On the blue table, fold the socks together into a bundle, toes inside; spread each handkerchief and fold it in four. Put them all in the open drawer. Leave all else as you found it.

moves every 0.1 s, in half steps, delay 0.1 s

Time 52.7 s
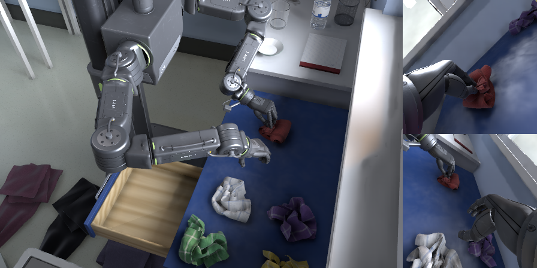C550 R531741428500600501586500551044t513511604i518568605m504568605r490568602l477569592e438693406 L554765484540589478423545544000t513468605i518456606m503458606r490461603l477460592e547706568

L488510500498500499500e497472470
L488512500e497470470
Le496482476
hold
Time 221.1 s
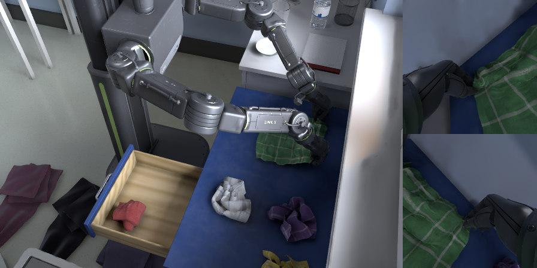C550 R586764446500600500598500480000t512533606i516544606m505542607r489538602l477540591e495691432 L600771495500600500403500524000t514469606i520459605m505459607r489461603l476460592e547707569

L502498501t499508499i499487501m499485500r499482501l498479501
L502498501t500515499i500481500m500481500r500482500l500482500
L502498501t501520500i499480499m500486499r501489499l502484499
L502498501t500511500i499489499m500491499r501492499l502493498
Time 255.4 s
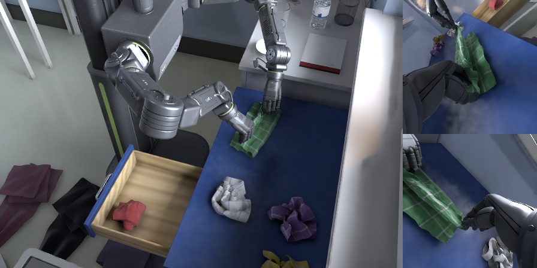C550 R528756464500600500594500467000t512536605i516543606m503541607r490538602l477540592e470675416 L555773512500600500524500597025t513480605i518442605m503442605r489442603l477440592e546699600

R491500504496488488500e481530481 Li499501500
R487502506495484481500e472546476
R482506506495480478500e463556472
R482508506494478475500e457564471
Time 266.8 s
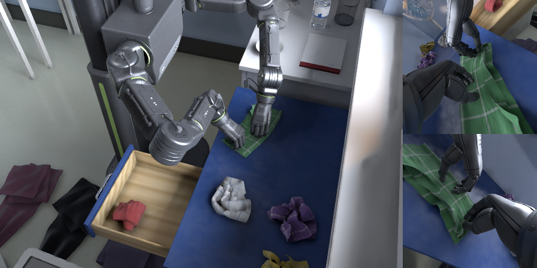C550 R522773471500600500591500459005t513530604i518548606m503548605r489549602l477550592e474701415 L542773485503600508533491594025t513480605i518443605m503442605r489442603l477440592e548696570

hold
R496500502 Li500496501
R491500504
R484500507497502501500e508496502
R480500509e511494505
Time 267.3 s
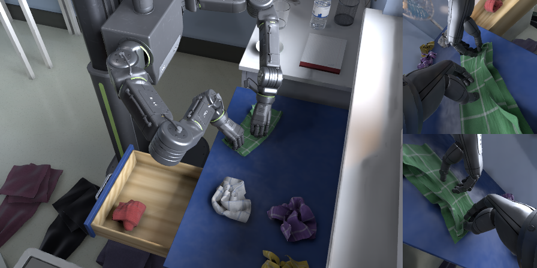C550 R521773471500600500591500459005t513530604i518548606m503548605r489549602l477550592e474701415 L542773485503600508533491594025t513480605i518443605m503442605r489442603l477440592e548696570

R478500510t499500500e518482509 Li500496501
R478500510500500500500e516476508
R478500510e520470510
R478500510e521470511
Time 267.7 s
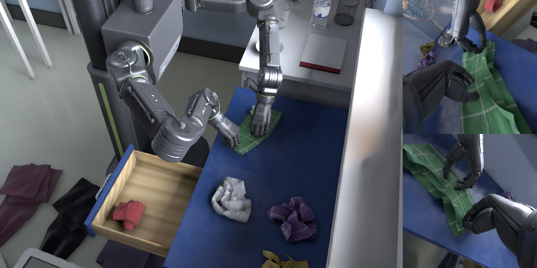C550 R518773473500600499591500458005t512531604i518548606m503549605r489549602l477550592e476699416 L542773485503600508533491594025t513480605i518443606m503442605r489442603l477440592e548696570

R479500508t500499500e517476510 Li500495501
R482500506i500500499m500499499e515478509
Li500495500
Lm499500500
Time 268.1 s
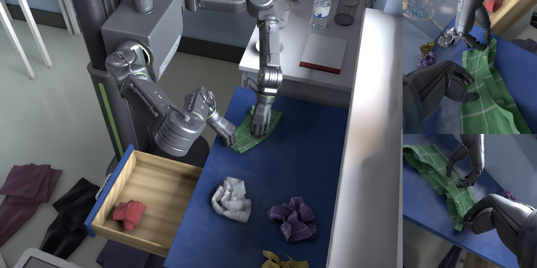C550 R515773474500600499591500459005t512531604i518549605m503548605r489549602l477550592e479695418 L542772485503600508534492594025t513480605i518442606m503441606r489442603l477440592e548696570

hold
Ri499499500m500501501
Rt501501500i499500500r500498500l500498500
Rt501507498i500497499m500499500r500495500l500495500 Lm500500501
Rt502512496i500494498m500497499
Rt502514495i500493498m500496498 Li501497501
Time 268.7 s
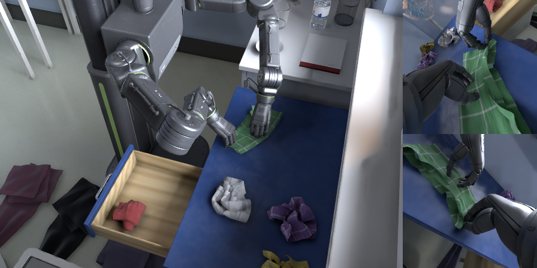C550 R515773474500600499591500459004t513532604i517548605m503548605r489547602l477549592e480694418 L542773485503600508534491594025t513480605i517441605m503442605r489442603l477440592e548696570

Rt501508497i500496499
Rt500504499i500497499m500499500r500499500
Rt500501500i500498499m500501500l500499500 Lm500499500
Rt500499501i500499500m500501501 L500504504t500501500i501495501m501498500r500498500l500498500
R498496496500498500500t500497501i500501500m500503501r500502500l499502500 L500494504m501497500
R497490489500494500500t500490501i500507500m500508501r500509500l499508500 L500480504i500495501
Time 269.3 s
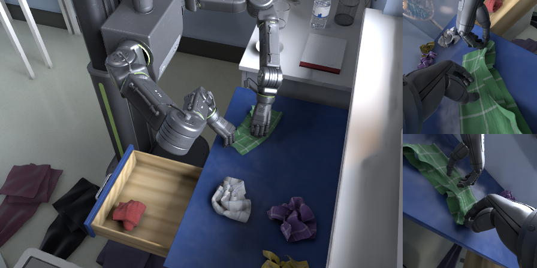C550 R515773474500600499591500459000t513537603i518547605m503546604r489543602l477545592e480694418 L542773485503600508533491594026t513480605i518441605m504441605r489441603l477439592e548696570

R498482477500486500500t500484502i500511501m500512501r501510500l500511500 L501462506500498500500t500501500
R499472464500478500500t500485501i500511501r500513500l500513500 L502444508i499501500m499500500
R503464457500470500500r500509500 L508440517494498501500i500503499
R508460456500466500500l500506500e400476457 L515442526492496502500
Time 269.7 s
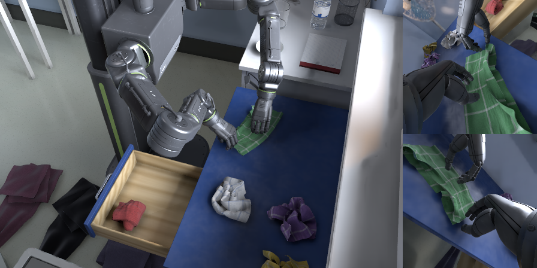C550 R515770470500600500594500466022t513523604i518557605m503557606r490555602l476557592e474691415 L543767486503600508533492594030t513481605i518437606m504440605r489440603l477438592e548693572

R513460456500464500500e396490462 L522450537491496504500i500502499
R518460459500464500500r500501500e401500467 L525456544491496504500
R519462462500464500500e412500474 L527464545492496502500
R518464464500464500500e425506484 L524470545493496503500
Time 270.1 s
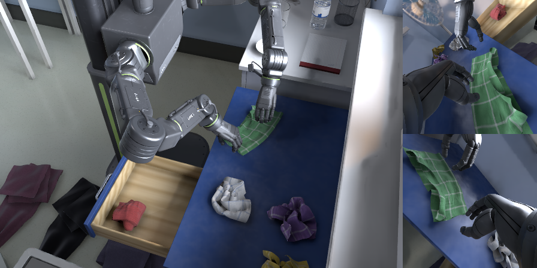C550 R517764463499600500599501486026t513520604i518559606m503558606r489559602l476561592e458688409 L546758491501600503531497595028t513481605i518440605m503440605r489440603l477438592e548690580

R515466467500464500500e435508488 L525472544
R514466469501464498500e440510491 L521476541
R512466472501464498500e450506493 L521478539
R511468474499464497500e460508496 L519482538
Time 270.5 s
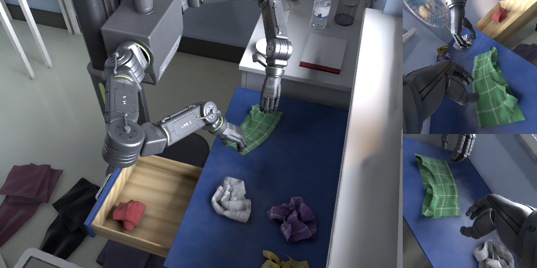C550 R520758457499600500600501507026t513520604i518559606m503558606r489559602l476561592e446689406 L550754498500600501529500596028t513481605i518440605m503440605r489440603l477438592e548690589

R509472477498464499500e467510496 L519484538
R510474480498464499500e479508499 L519488538
R509476485500468500500e488504500 L515490533
R506480490501474498500 L512494526
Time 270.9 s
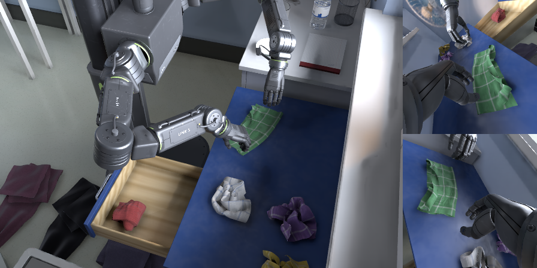C550 R521754453500600500596500527026t513520604i518559606m503558606r489559602l476561592e440690406 L554752504500600501529500596028t513481605i518440605m503440605r489440603l477438592e547689595

R503488495
L502498508
hold
hold
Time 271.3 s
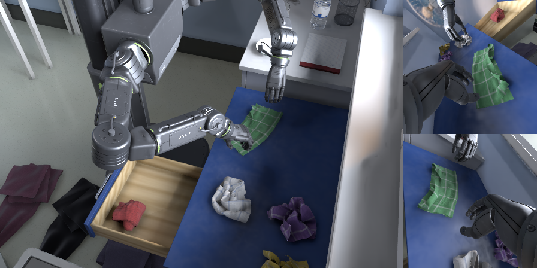C550 R522752452500600500594500535026t513520604i518559606m503558606r489559602l476561592e438690406 L555751506500600501529499596028t513481605i518440605m503440605r489440603l477438592e547689597

hold
R507500516499492502500t500499501i500501500m500501500r500501500l500501500 L511486509498496499500
R518502532499486502500t500499501 L526470516498492499500
R534504556499476502500t500499500 L544452525498486499500
R545506572500470500500 L555440529500482500500
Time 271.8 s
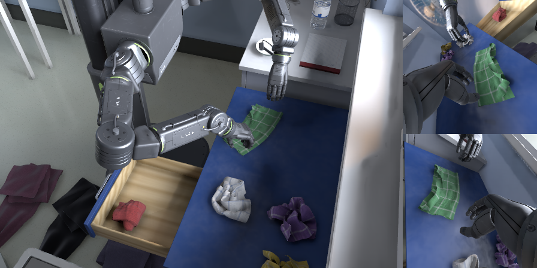C550 R524752455500600500592500540027t513519605i518560606m503559606r489560602l476562592e441690406 L557749508500600500527500596028t513481605i518440605m503440605r489440603l477438592e547689599

R552508584500466500500 L560436532500480500500
R554510592500464500500e615484531 L561438531500480500500
R553512594500466500500e615486538 L559448527500482500500e495478509
R553514596501466498500e610492542 L555458522500484500500
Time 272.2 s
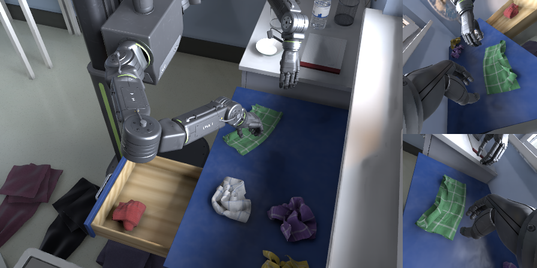C550 R532754468499600499583501556028t513519604i518560606m503559606r489560602l476562592e457687408 L567739512500600500516500599028t513481605i518440605m503440605r489440603l477438592e545686602

R552514595501468498500e608496550 L549468516500486500500
R552516595501468498500 L544474513500488500500
R551516597501470498500 L541480509499488497500
R549520596501472498500 L540482508499490497500
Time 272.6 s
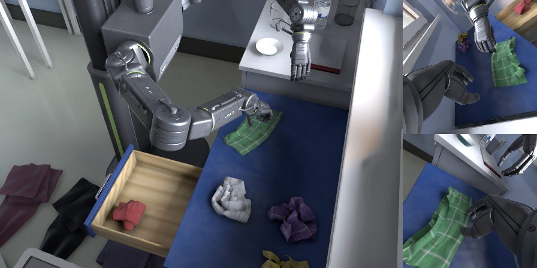C550 R542756483499600499571501571028t513519604i518560606m503559606r489560602l476562592e475686416 L576733515499600500508500600028t513481605i518440605m503440605r489440603l477438592e545683603

R549524596501472498500 L536486506501490498500
R548530593501474498500 L534486507500492500500
R545540587501476498500e577542573 L530488504
R541550579500480500500e566544569 L524490503
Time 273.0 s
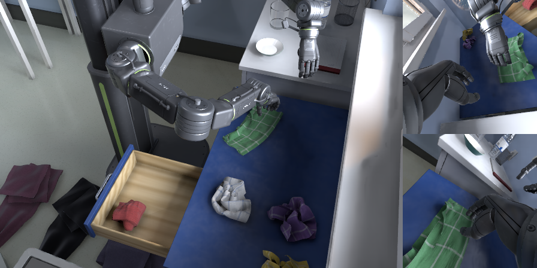C550 R550761499499600499559501581028t513519604i518560606m503559606r489560602l476562592e489690426 L582731516500600500503500600028t513481605i518440605m503440605r489440603l477438592e545683602

R531552561501484498500e550544559 L515492502
R521548541501490498500 L509494501
R511530521501494498500
R502516508
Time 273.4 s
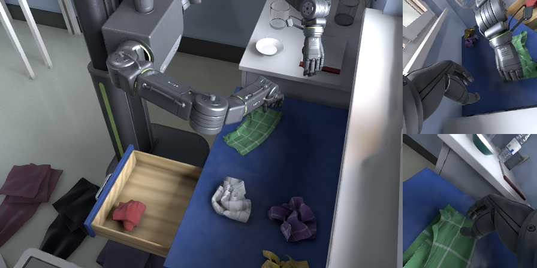C550 R555769509499600500551501586028t513519604i518560606m503559606r489560602l476562592e499696436 L585730516500600500502500600028t513481605i518440605m503440605r489440603l477438592e545683600

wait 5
R498498499
L497498498
hold
R498498499
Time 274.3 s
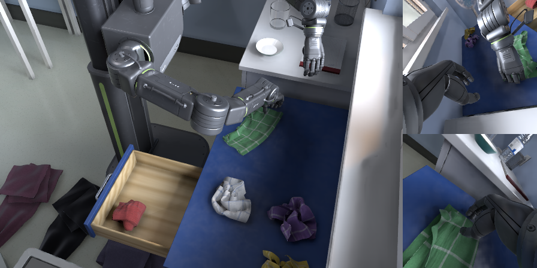C550 R556770509499600500551501586028t513519604i518560606m503559606r489560602l476562592e499698437 L586730516500600500503500600028t513481605i518440605m503440605r489440603l477438592e545683600

hold
hold
R498506499
R501512498501502498500
R501512498
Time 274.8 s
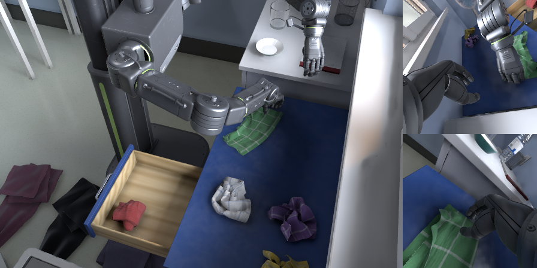C550 R556771509499600500551501586028t513519604i518560606m503559606r489560602l476562592e499698437 L585730516500600500503500600028t513481605i518440605m503440605r489440603l477438592e545683600

hold
hold
R497500501
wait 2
R497500501
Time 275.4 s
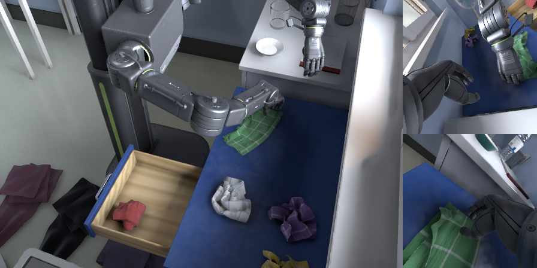C550 R556772509500600500551500586028t513519604i518560606m503559606r489560602l476562592e499699438 L585730516500600500503500600028t513481605i518440605m503440605r489440603l477438592e545683600

R497502501
R498504499
R498506499
R498506499
R497506501
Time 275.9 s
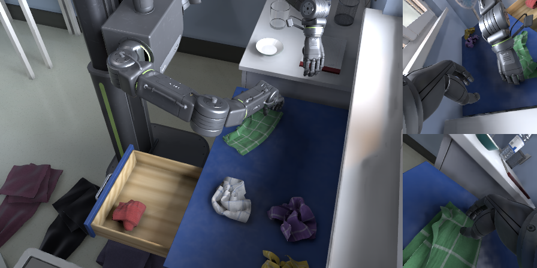C550 R556773509500600500551500586028t513519604i518560606m503559605r489560602l476562592e499700438 L585730516500600500503500600028t513481605i518440605m503440605r489440603l477438592e545683600

R497506501m500501500
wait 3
Rt500504500i500495500m500497500r500496500l500497500
R497504498t500505500i500494500m500496500r500494500l500496500
Ri500494500
